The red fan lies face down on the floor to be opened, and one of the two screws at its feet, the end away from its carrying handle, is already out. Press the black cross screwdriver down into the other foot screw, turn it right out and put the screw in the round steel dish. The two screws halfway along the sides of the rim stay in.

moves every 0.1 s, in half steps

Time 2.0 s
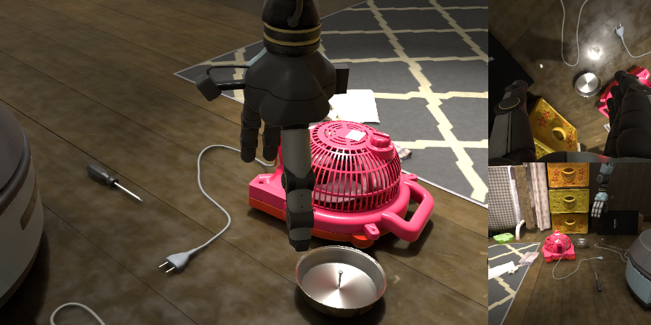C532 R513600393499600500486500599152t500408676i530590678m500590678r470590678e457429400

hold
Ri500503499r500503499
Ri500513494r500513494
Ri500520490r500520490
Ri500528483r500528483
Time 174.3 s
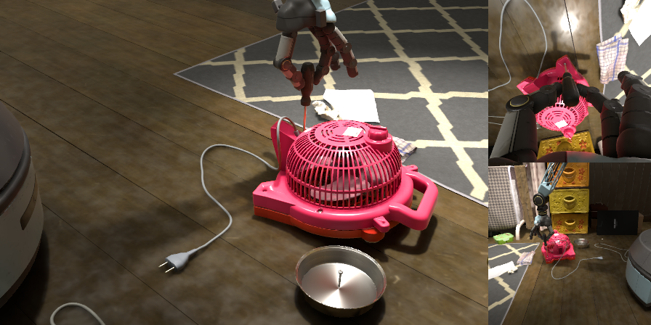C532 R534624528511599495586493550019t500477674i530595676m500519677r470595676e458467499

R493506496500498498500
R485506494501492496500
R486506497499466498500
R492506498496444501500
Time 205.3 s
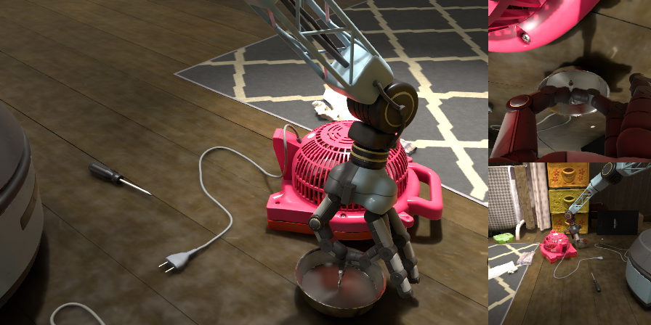C532 R544666434486597478583500445000t500490658i530611668m500512660r470616664e471521427

Rt500492500i500508494m500505500r500505496
Rt500491500i500510492m500506500r500506494
Ri500509493m500504500r500506495
Ri500507495r500504496
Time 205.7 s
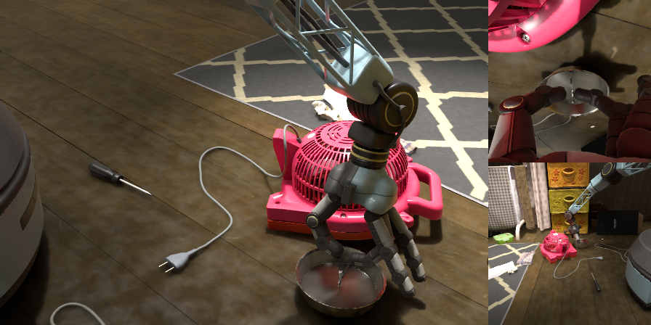C532 R544666434486597478583500445013t500482658i530621660m500518660r470620661e471521427

hold
Ri500502498r500504496
Rr500505496
hold
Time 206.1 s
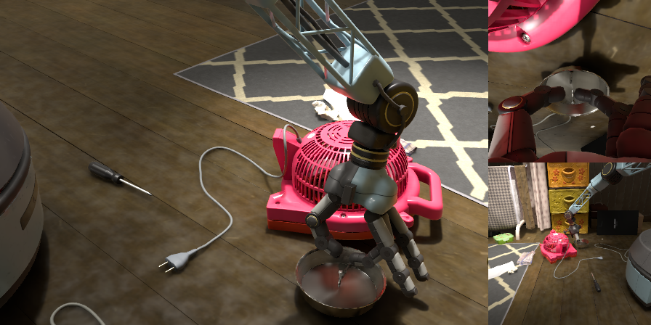C532 R544666434486597478583500445014t500481657i530624657m500518660r470623659e471521427

hold
R500494500r500501499
R500488500
R500478500
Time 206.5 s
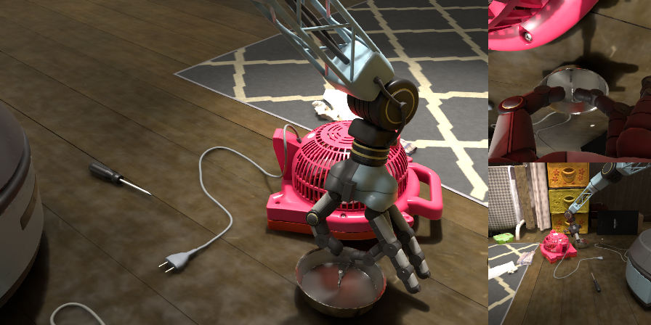C532 R544665434486597478583500445014t500481657i530624657m500518660r470625656e471519427

R498470500e508466483
R499460498e510456478
R497452495e510446476
R492440490e511430472
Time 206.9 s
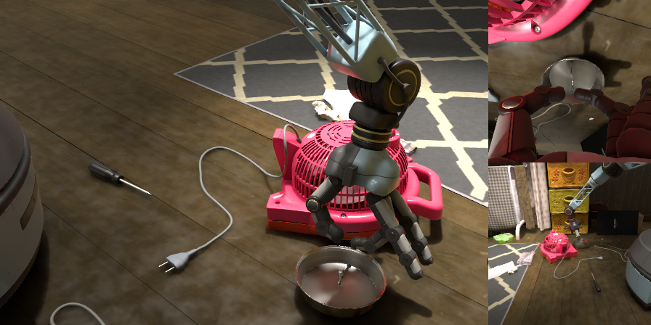C532 R543656433486597478583500445014t500481657i530624657m500518660r470625656e473510423

R489426485e510414467
R487414478e506402460
R483408475e502402457
R483408475
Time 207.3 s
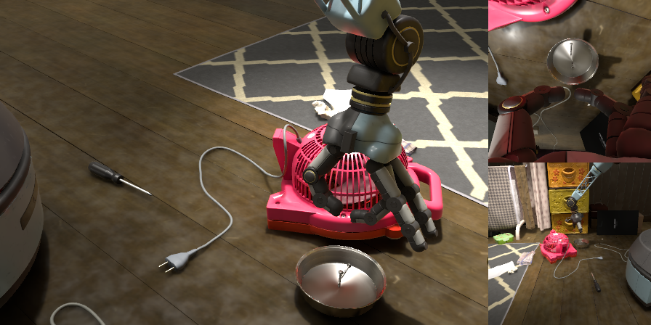C532 R540638429487597478583499445014t500481658i530624657m500518660r470625656e475490415

R485418476
R488438483
R493462488
R497484497
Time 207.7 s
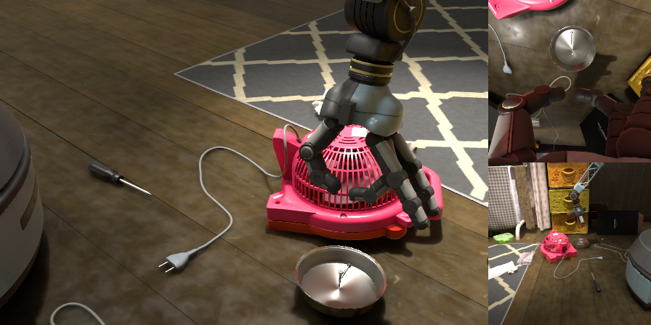C532 R538626425486597478583499445014t500481658i530624657m500518660r470625656e473476410

hold
R500500500
hold
hold
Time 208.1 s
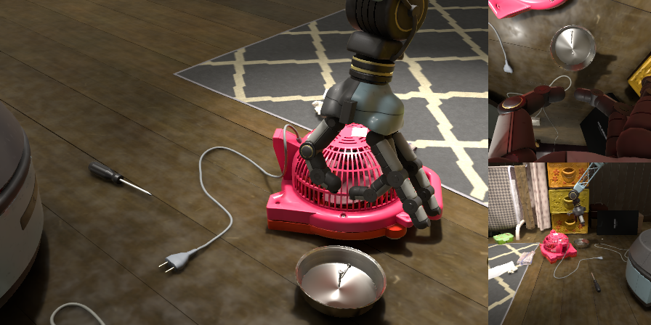C532 R538626425486597478583500445014t500481658i530624657m500518660r470625656e473475410

hold
hold
hold
hold
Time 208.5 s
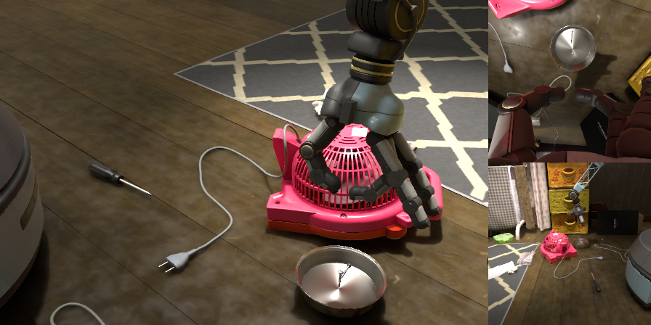C532 R538626425486597478583500445014t500481658i530624657m500518660r470625656e473476410

hold
hold
hold
hold
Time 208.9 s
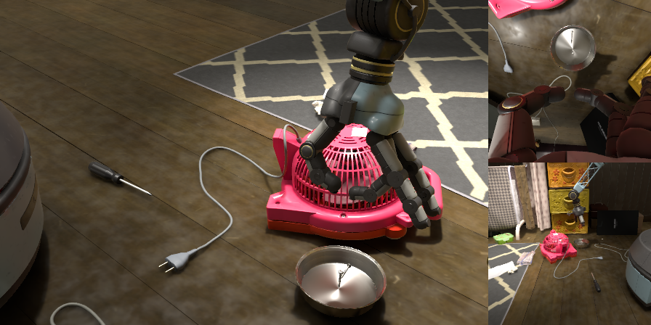C532 R538626425486597478583500445014t500481658i530624657m500518660r470625656e473476410

done
